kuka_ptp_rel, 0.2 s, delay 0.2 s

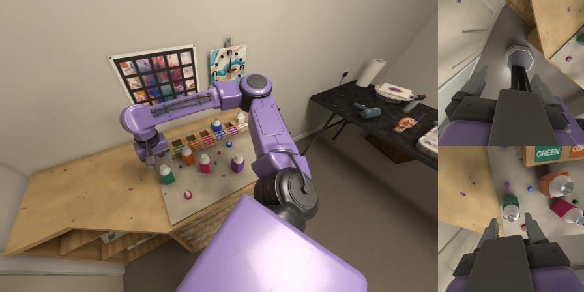R joints 113 49 72 111 -45 -102 110, 466 -176 1022, 0 0 -100, -33 -94 0, 58. L joints 156 53 62 114 -1 -125 101, 360 200 1229, 0 0 -100, 0 -100 0, 94. Torso joints 766. Base. Head -52 48. Camera 98 -62 1480, 41 -52 -75, -79 -62 0

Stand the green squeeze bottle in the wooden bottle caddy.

R: PTP_REL {A1 -0.20, A2 0.06, A3 -1.06, A4 0.26, A5 -1.20, A6 1.45, A7 2.33}
L: PTP_REL {A1 -0.03, A2 -0.06, A3 0.01, A4 -0.03, A5 0.00, A6 0.02, A7 0.00}
